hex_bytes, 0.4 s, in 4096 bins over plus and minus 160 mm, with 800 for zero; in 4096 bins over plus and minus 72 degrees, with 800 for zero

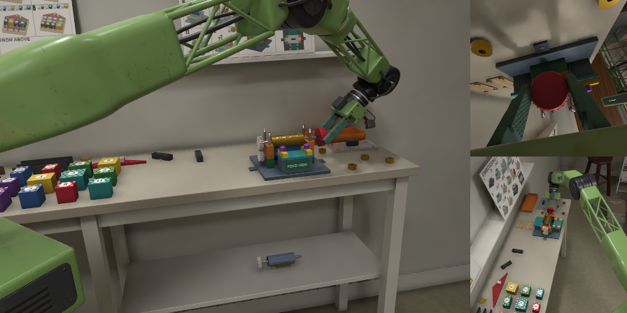R 242 308 1051, -70 70 -13, 18 0 -98, 54. Base. Camera 382, -2 32 95, 100 5 0

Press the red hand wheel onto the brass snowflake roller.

7D6809839800800800936800800800
